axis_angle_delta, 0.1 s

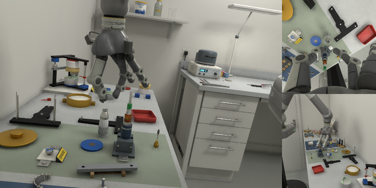R 557 -74 1003, -2 -7 -100, -34 -94 8, 26, tips 0 -26 176, 30 124 157, 0 23 178, -30 124 157. Camera 293 502 1181, 28 -92 -26, -94 -32 13

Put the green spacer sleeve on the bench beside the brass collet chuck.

position: -3.0 1.5 3.3; rotation: 0.04 1.00 0.07 0.3; gripper: 2.5; thumb: 0.0 0.0 0.0; index: 0.0 0.0 0.0; middle: 0.0 0.0 0.0; ring: 0.0 0.0 0.0
